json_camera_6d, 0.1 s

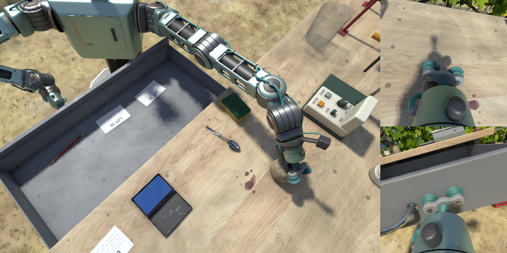R -488 -44 880, 63 74 -22, -76 55 -35, 0. L 316 141 641, 38 87 32, -83 47 -28, 40. Camera 848, 6 -45 -89
{"right": {"position": [-0.488, -0.044, 0.880], "rotation": [0.144, -0.388, -0.910, -0.761, 0.545, -0.353], "gripper": 0.000}, "left": {"position": [0.316, 0.141, 0.641], "rotation": [0.397, 0.156, -0.905, -0.835, 0.472, -0.285], "gripper": 0.040}}

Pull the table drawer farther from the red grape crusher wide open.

{"right": {"position": [-0.490, -0.048, 0.879], "rotation": [0.125, -0.367, -0.922, -0.762, 0.560, -0.326], "gripper": 0.000}, "left": {"position": [0.316, 0.140, 0.641], "rotation": [0.397, 0.154, -0.905, -0.834, 0.472, -0.286], "gripper": 0.040}}
